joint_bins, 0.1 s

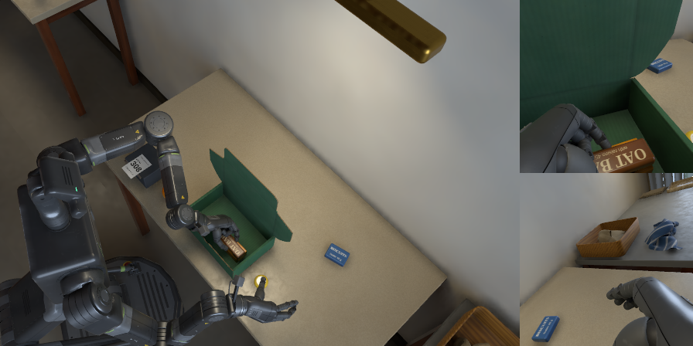R joints 27 15 14 125 10 -87 71, 540 -341 169, 71 42 -57, 50 -86 -1, 96, tips 15 -12 123, 21 106 124, 4 106 125, -13 107 122, -28 104 102. L joints 91 12 -105 109 31 -74 144, 478 -99 53, 20 -53 -82, -94 -35 0, 19, tips 15 -22 124, 15 -67 125, 7 -44 66, -10 -42 59, -21 -41 54. Torso joints 247. Base. Camera 270 -662 1568, 23 45 -86, 93 -37 6

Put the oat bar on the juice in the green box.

128 128 128 128 128 128 128 255 128 128 128 128 128 128 128 128 128 128 128 128 128 128 128 128 128 128 128 128 128 128 57 128 134 129 128 122 129 128 128 128 128 128 128 128 128 128 128 128 128 128
